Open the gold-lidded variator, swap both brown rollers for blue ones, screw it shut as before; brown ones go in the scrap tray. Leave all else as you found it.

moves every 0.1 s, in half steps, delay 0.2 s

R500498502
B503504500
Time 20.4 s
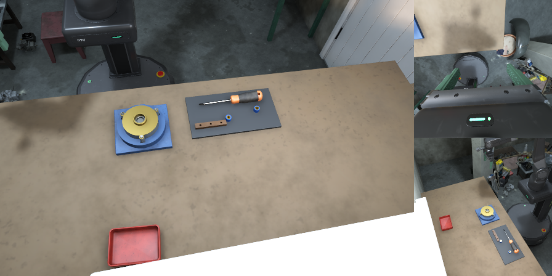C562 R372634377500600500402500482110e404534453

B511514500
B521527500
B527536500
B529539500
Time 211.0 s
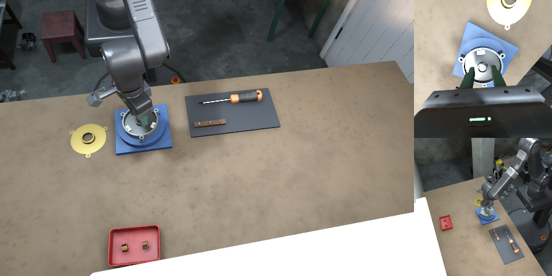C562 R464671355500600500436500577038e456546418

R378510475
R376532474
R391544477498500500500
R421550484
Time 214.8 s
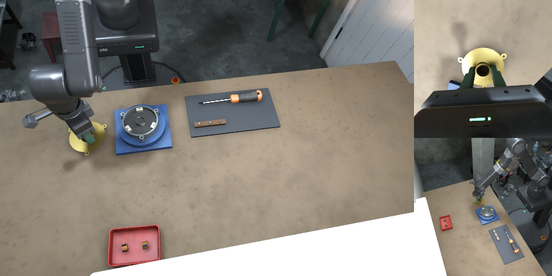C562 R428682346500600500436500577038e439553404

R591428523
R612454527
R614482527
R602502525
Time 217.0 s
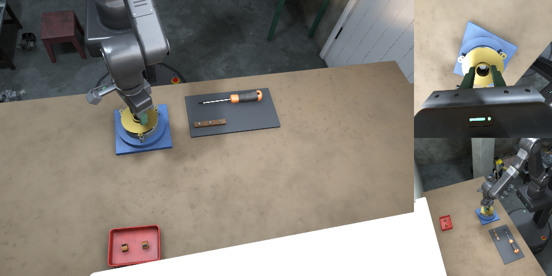C562 R465671355500600500436500576038e455546419

R498510502
R498510500
hold
R498496502
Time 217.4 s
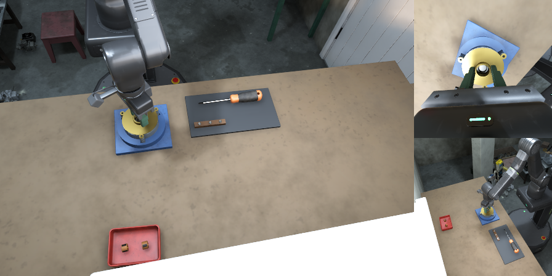C562 R465673355500600500435500576038e456547418

hold
hold
hold
hold
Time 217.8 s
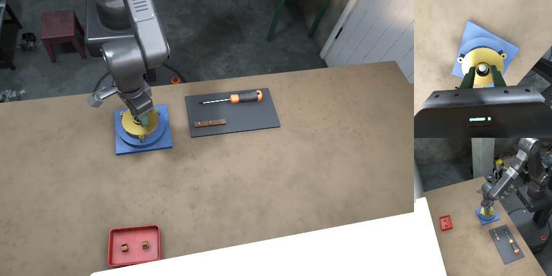C562 R465673355500600500435500576038e456547418

hold
R500498500
R500500500
R500502502
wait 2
R498498500500500500515
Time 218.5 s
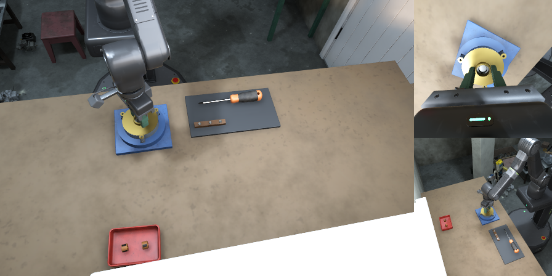C562 R465674355500600500435500576038e456547418

hold
hold
hold
hold
hold
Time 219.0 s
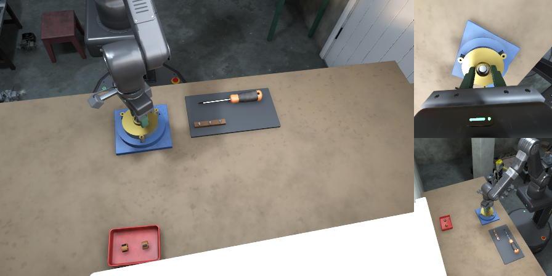C562 R465674355500600500435500576046e456547417

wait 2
R498484502
R505468503500496500464
R528466504498470500500
R555478507500442500500
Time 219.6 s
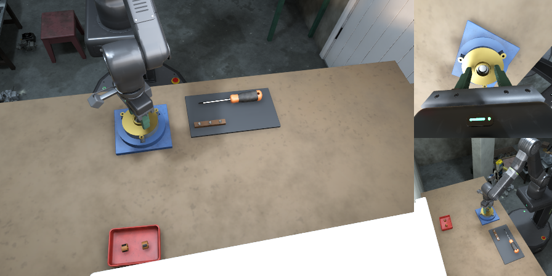C562 R465671355500600500435500576053e455546420

R584490511500416500500
R605500512500400498500
R614508514500394500500
R616514514500392500500
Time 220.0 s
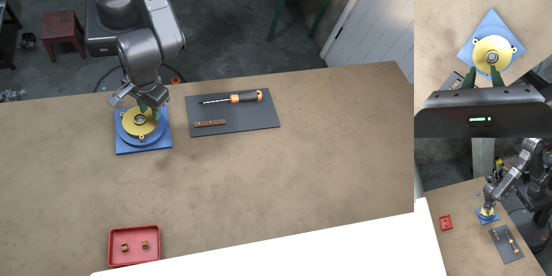C562 R476668356500600500411500546023e459545422

R616520514500390500500
R611524513502392498500
R601526511502400498500
R586526510500410498500
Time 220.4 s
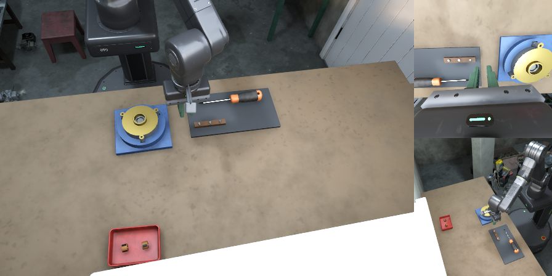C562 R501671359499600500405499467017e472550422

R565526508500430498500
R544524507500448498500
R521520504500466500500
R509514502500480500500
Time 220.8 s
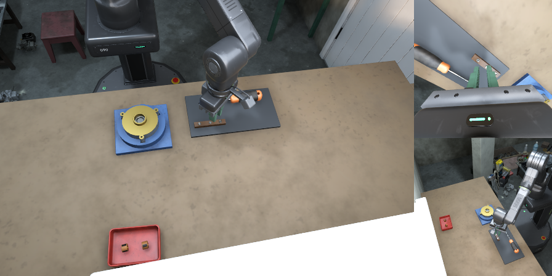C562 R520677361500600500445500416017e484557421

hold
R498500502500498498500
hold
hold
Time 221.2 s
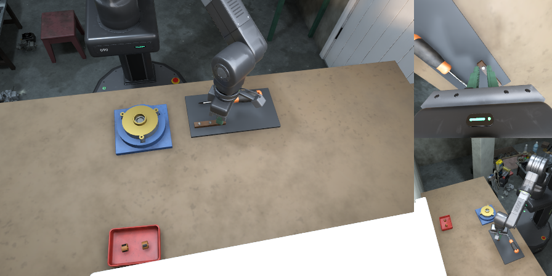C562 R524680362499600500461500408017e487560420

hold
hold
R498498500
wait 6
R498506500
R496512499
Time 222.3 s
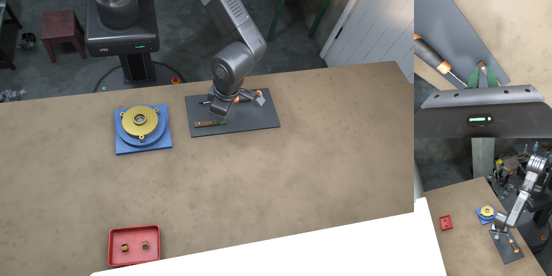C562 R524680362500600500461500408017e486559420

R496512499
R498508500498500500484
R498504502
R498502502500500500500
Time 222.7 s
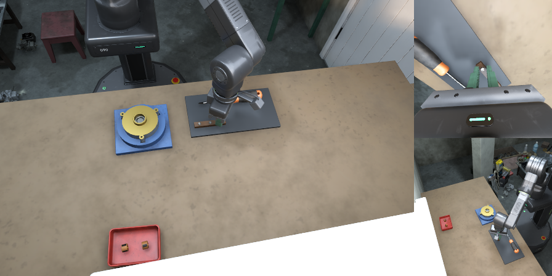C562 R523683361500600500461500408017e487561419

hold
hold
hold
hold
hold
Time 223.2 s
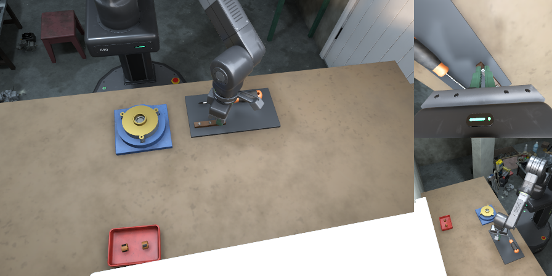C562 R523683361500600500461500408008e487561419

R498480502
R494462501500494500500
R478450503500462500500
R458452505500428500500
R436458506500406500500
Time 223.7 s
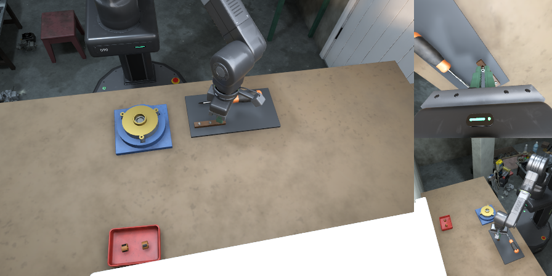C562 R523678361500600500466500406008e486559420

R419464505500394500500
R413470506500388500500
R409476507500388500500
R408482508500388502500
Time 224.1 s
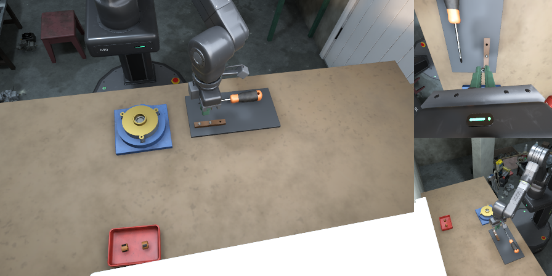C562 R508670362500600500536500407008e476551424

R408486508500388502500
R411492507500390500500
R418498507500396500500
R432504506500412500500
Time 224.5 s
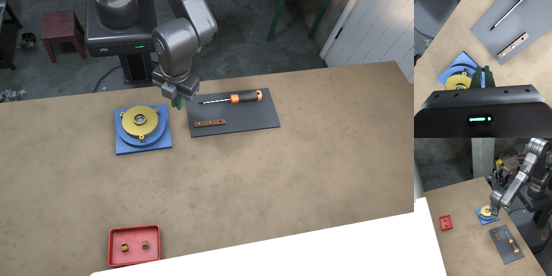C562 R489667363500600500593500464008e466545426

R452510504498434500500
R472512502498456500500
R486510503500474500500
R495506503500488500500
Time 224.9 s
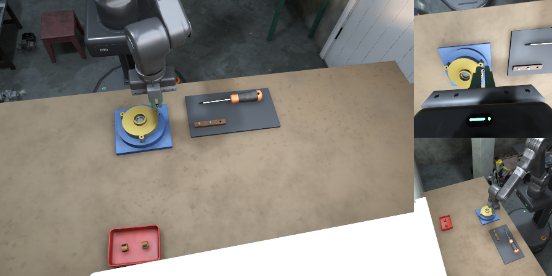C562 R476668364500600500598500521008e459543427

R498502502
hold
hold
hold
hold
